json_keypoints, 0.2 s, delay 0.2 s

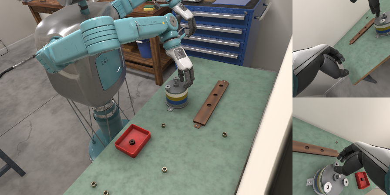R 551 -87 120, 0 0 -100, 69 -72 0, 25, tips 16 26 125, 24 67 126, 6 66 125. L 470 231 169, 0 0 -100, -97 25 0, 30, tips 15 -24 125, 23 -70 126, 6 -69 125. Base. Camera 722 -700 606, -38 66 -65, 91 39 -14
{"right": {"points": [550.9, -86.9, 240.5, 535.6, -71.1, 120.4, 566.6, -103.7, 120.6], "thumb": [15.5, 26.5, 124.7], "index": [23.9, 66.8, 125.7], "middle": [6.1, 66.3, 125.1]}, "left": {"points": [470.6, 230.8, 289.2, 446.1, 236.7, 169.3, 494.5, 224.4, 169.2], "thumb": [14.7, -24.4, 124.6], "index": [23.4, -69.5, 125.5], "middle": [6.2, -69.1, 125.2]}, "base": [0.0, 0.0, 0.000]}

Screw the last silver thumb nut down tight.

{"right": {"points": [550.7, -87.9, 240.2, 527.2, -92.0, 120.4, 572.8, -84.2, 120.1], "thumb": [15.7, 26.1, 124.7], "index": [23.9, 67.6, 125.7], "middle": [6.1, 67.3, 125.1]}, "left": {"points": [470.6, 230.6, 289.5, 445.9, 236.6, 169.6, 494.7, 224.2, 169.5], "thumb": [14.9, -24.5, 124.7], "index": [23.4, -69.6, 125.5], "middle": [6.1, -69.6, 125.2]}, "base": [-0.1, -0.2, 0.000]}
